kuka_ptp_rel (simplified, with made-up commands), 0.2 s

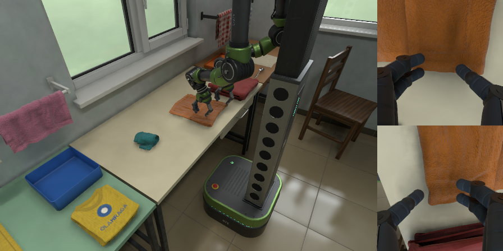R joints -33 -15 84 16 -95 29, 249 -84 210, 16 2 -99, 99 3 16, 46, tips 0 -32 146, 12 31 147, -12 31 147. L joints -23 -12 82 16 -98 23, 290 100 213, 14 -5 -99, -99 -5 -14, 45, tips 0 31 145, 12 -30 147, -12 -30 147. Torso joints 842. Base. Camera -282 1031 979, 46 -64 -62, -82 -57 -3

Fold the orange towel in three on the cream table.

R: PTP_REL {A1 0.80, A2 -0.15, A3 -0.20, A4 -0.62, A5 -0.71, A6 -0.87}
R: GRIP(49.5)
R: SET_thumb({thumb_x 0.0, thumb_y -1.8, thumb_z 0.0})
R: SET_index({index_x 0.0, index_y 1.0, index_z 0.0})
R: SET_middle({middle_x 0.0, middle_y 1.0, middle_z 0.0})
L: PTP_REL {A1 -3.69, A2 -2.57, A3 1.60, A4 1.17, A5 1.08, A6 4.61}
L: GRIP(49.2)
L: SET_thumb({thumb_x 0.0, thumb_y 1.9, thumb_z 0.0})
L: SET_index({index_x 0.0, index_y -1.1, index_z 0.0})
L: SET_middle({middle_x 0.0, middle_y -1.4, middle_z 0.0})
